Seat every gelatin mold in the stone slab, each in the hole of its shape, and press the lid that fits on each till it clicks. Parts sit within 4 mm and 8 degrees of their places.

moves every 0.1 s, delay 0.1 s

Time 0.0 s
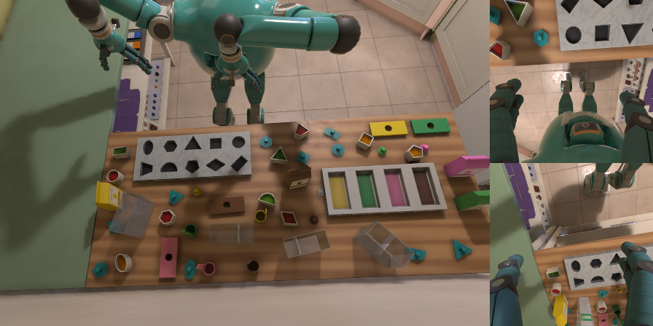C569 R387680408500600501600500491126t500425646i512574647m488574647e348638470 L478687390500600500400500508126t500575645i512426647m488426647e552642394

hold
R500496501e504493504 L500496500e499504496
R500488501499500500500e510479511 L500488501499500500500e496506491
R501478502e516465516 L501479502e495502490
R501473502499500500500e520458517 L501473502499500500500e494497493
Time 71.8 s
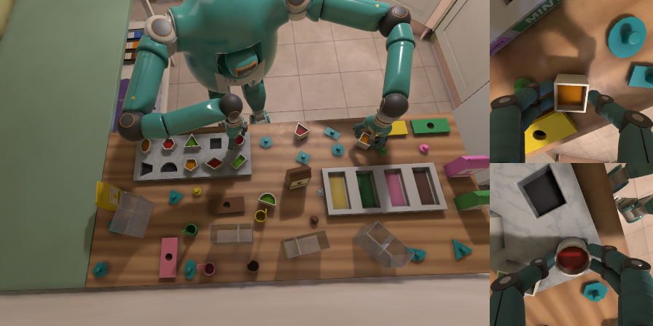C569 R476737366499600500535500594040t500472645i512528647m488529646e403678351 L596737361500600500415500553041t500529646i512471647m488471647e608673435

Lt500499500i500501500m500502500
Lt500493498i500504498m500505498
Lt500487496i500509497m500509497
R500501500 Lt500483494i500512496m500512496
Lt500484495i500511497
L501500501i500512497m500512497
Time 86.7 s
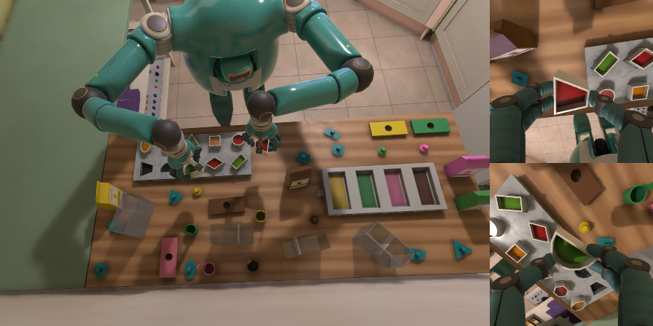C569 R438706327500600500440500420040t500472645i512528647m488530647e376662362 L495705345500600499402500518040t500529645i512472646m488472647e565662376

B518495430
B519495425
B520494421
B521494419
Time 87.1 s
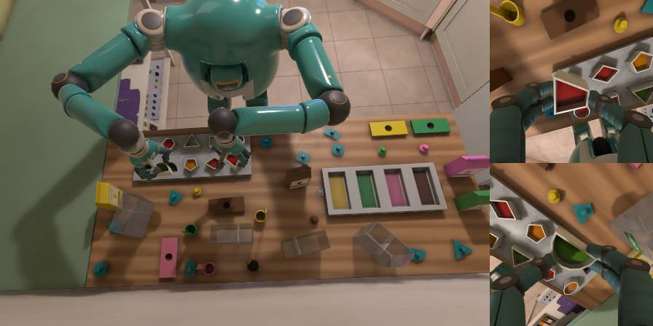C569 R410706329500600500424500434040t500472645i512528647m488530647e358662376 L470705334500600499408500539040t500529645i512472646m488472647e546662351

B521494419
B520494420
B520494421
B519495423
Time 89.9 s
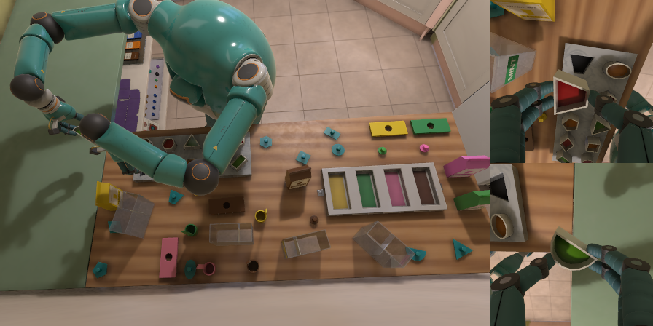C569 R341706366500600500401500490040t500472645i512528647m488530647e325662437 L392708336500600499491501600040t500529645i512472646m488472647e459664305

L499504502500519500500
L498504502500519500500
L498504502500519500500
L499504501500519500500
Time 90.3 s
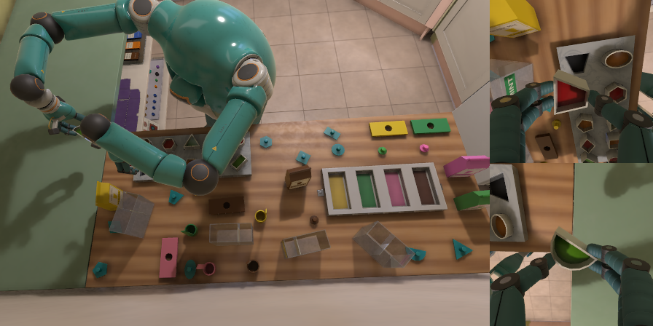C569 R341706366500600500401500490040t500472645i512528647m488530647e325662437 L391709337500600499520501598040t500529645i512472646m488472647e458665305

L499504502500519500500
L498505502500519500500
L498505502500519500500
L498505501500519500500
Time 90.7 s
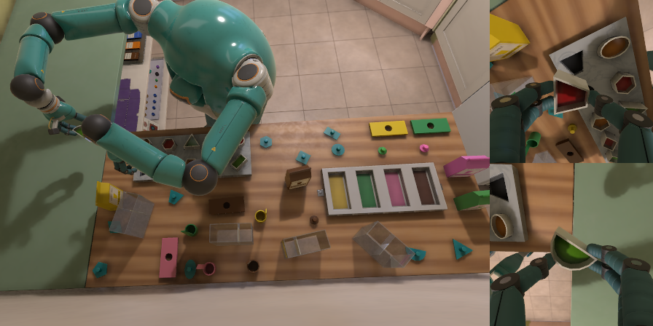C569 R341706366500600500401500490040t500472645i512528647m488530647e325662437 L390712338500600499547501588040t500529645i512472646m488472647e458667306

L498505501500519500500
L498506502500519500500
L498506502500519500500
L498507502500519500500
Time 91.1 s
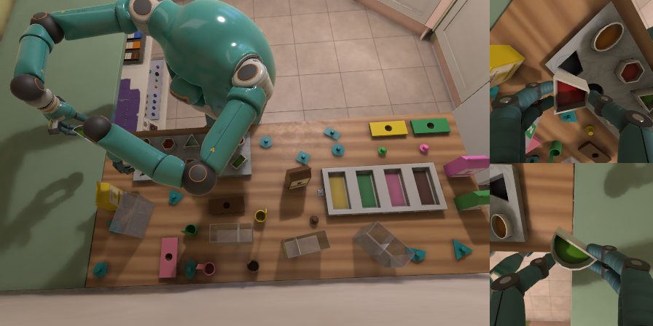C569 R341706366500600500401500490040t500472645i512528647m488530647e325662437 L389714338499600499570501571040t500529645i512472646m488472647e457668306

L498508502500519500500
L498508502499519500500
L498507501499519500500
L498507502500519500500
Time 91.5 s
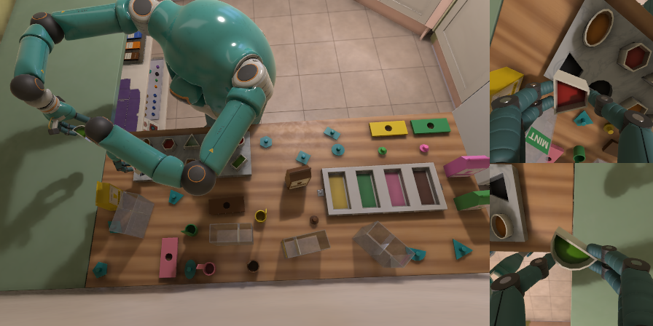C569 R341706366500600500401500490040t500472645i512528647m488530647e325662437 L388717339499600498587501548040t500529645i512472646m488472647e456670306

Rt500514496i500487496m500486496 L498507502500519500500
L498508501500518500500
L498509501500518500500
L499509501500516500500
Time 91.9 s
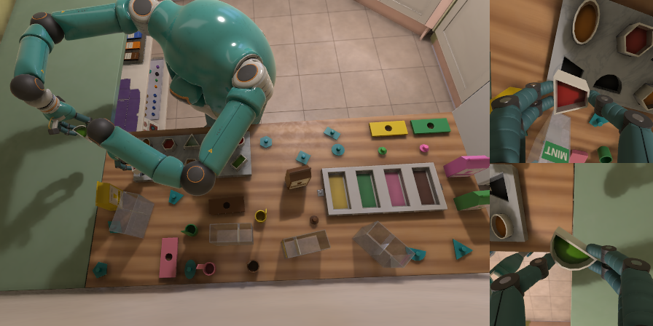C569 R341706366500600500401500490040t500471645i512527646m488529646e325662437 L388721340499600499597501523040t500529645i512472646m488472647e455672307

L499509501500513500500
L499510501500509500500
L500509501500505500500
L500505500500502500500
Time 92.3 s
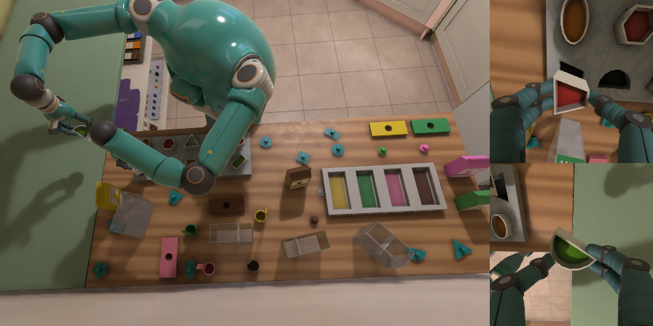C569 R341706366500600500401500490040t500471645i512527646m488529646e325662437 L387725340499600499600501505040t500529645i512472646m488472647e455674307

L500502500
hold
hold
L500503502501500500500
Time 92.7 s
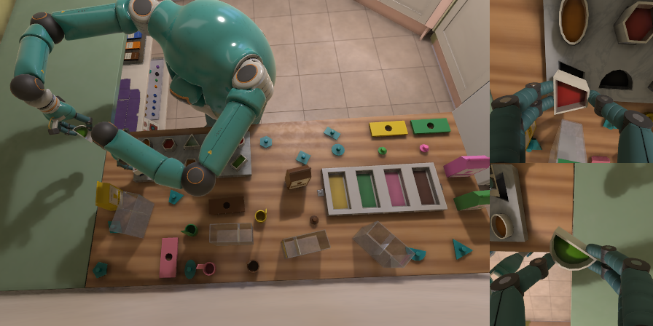C569 R341706366500600500401500490040t500471645i512527646m488529646e325662437 L387726340499600499600501504040t500529645i512472646m488472647e455675307

L500506503
L500509503501500500500
L500510502
L500509500
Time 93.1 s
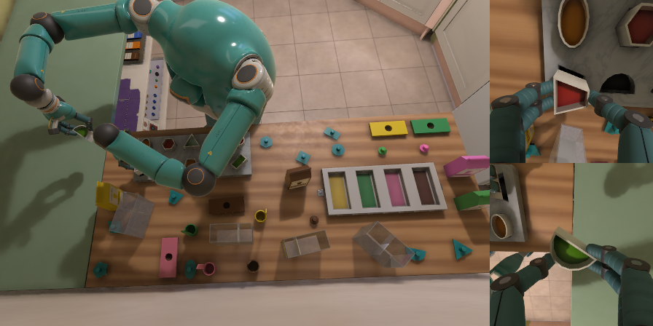C569 R341706366500600500401500490040t500471645i512527646m488529646e325662437 L387729341499600500600501504040t500529645i512472646m488472647e455676307

L500508500
L500509500
L500510500
L500510500
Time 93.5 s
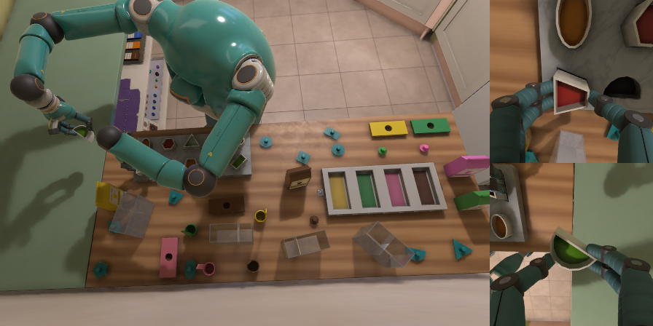C569 R341706366500600500401500490040t500471645i512527646m488529646e325662437 L387733341499600500600501504040t500529645i512472646m488472647e455678307

L500509500
L500506500
hold
hold
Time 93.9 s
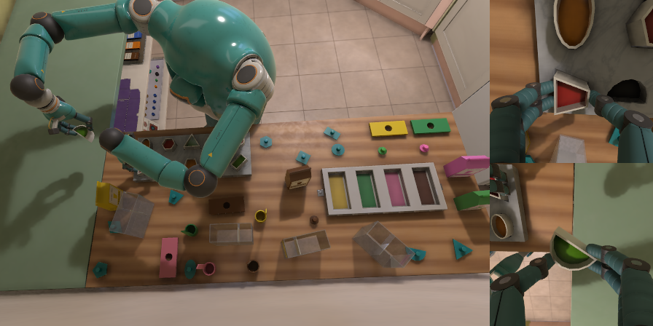C569 R341706366500600500401500490040t500471645i512527646m488529646e325662437 L387735341499600500600501504040t500529645i512472646m488472646e455680308

Lt500489497i500509498m500509498
L500501500t500496499i500503499m500503499
Lt500501500i500499500m500499500
L500500500t500502500i500498500m500498500
Lt500503500i500497500m500497500
L501499500t500504500i500496500m500496500
L501494500t500507500i500493500m500493500
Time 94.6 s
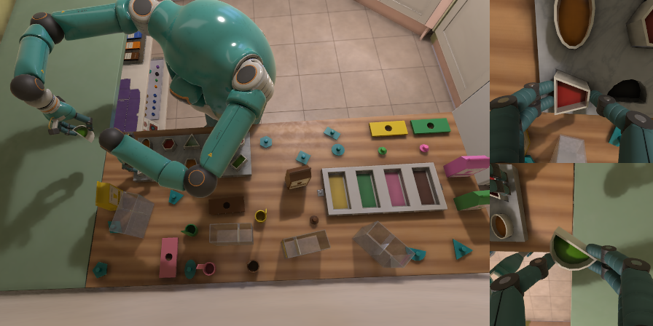C569 R341706366500600500401500490040t500471645i512527646m488529646e325663437 L387735341499600500600501504045t500532645i512470646m488470646e455680308

L500488500t500505500
L500481499500497500500
L500477498500493500500
L502477496500488500500i500499501
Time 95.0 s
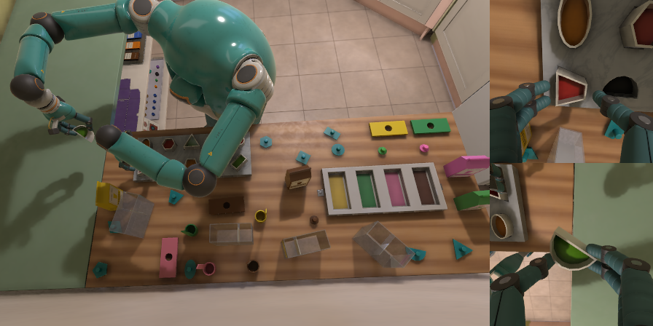C569 R341706366500600500401500490040t500471645i512527646m488529646e325662437 L387729341499600500600501507056t500537645i512464646m488464646e455678307

L502481495500484500500t500501501
L503484494500482500500
L503485494500481500500
L503486494500481500500
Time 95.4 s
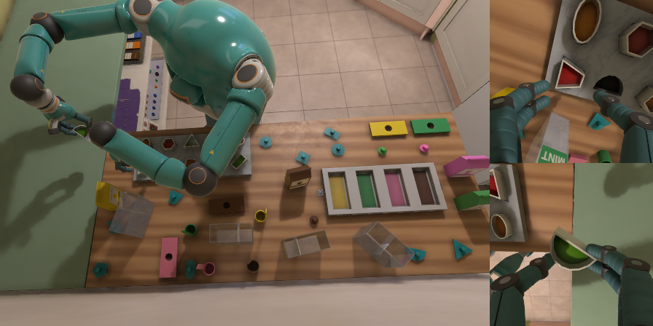C569 R341706366500600500401500490040t500471645i512527646m488529646e325662437 L388721339499600500595501531058t500538646i512463647m488464646e456673306

L503487493500481499500
L503488492500481499500
L503488493500481500500
L504489493500480500500
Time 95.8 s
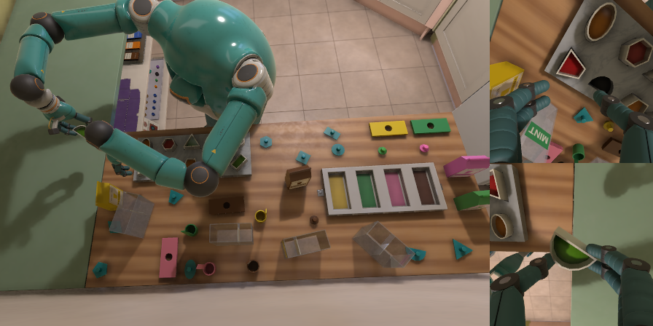C569 R341706366500600500401500490040t500471645i512527646m488529646e325662437 L390716336499600500583501556058t500538646i512463647m488464646e458670305

L504489492500480500500
L504489491500481500500
L504489491500481500500
L504489490500481500500
